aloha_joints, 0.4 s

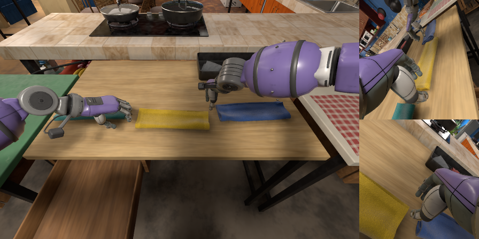R joints 120 30 -119 84 -123 45 -107, 636 -122 874, 0 0 -100, 100 4 0, 32, tips 15 23 125, 21 71 125, 4 70 125, -12 71 122. L joints 75 66 -62 103 99 -38 -43, 516 203 895, 21 -15 -97, -46 85 -24, 40, tips 15 -19 124, 21 -74 126, 4 -74 125, -13 -75 122. Torso joints 428. Base. Head 0 49. Camera 166 0 1307, 66 0 -75, 0 -100 0
[1.306, 1.149, -1.078, 1.801, 1.723, -0.655, -0.754, 0.41, 0.015, -0.019, 0.124, 0.021, -0.074, 0.126, 0.004, -0.074, 0.125, -0.013, -0.075, 0.122, 2.091, 0.526, -2.071, 1.465, -2.150, 0.783, -1.866, 0.34, 0.015, 0.023, 0.125, 0.021, 0.071, 0.125, 0.004, 0.070, 0.125, -0.012, 0.071, 0.122, 0.428, 0.000, 0.000, 0.000, 0.001, 0.850]

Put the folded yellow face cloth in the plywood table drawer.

[1.372, 1.050, -1.079, 1.637, 1.869, -0.801, -1.000, 0.41, 0.015, -0.020, 0.124, 0.021, -0.074, 0.125, 0.004, -0.074, 0.125, -0.013, -0.074, 0.122, 2.092, 0.526, -2.071, 1.465, -2.149, 0.783, -1.866, 0.34, 0.015, 0.023, 0.124, 0.021, 0.071, 0.125, 0.004, 0.070, 0.125, -0.012, 0.071, 0.122, 0.427, 0.000, 0.000, 0.000, 0.002, 0.849]
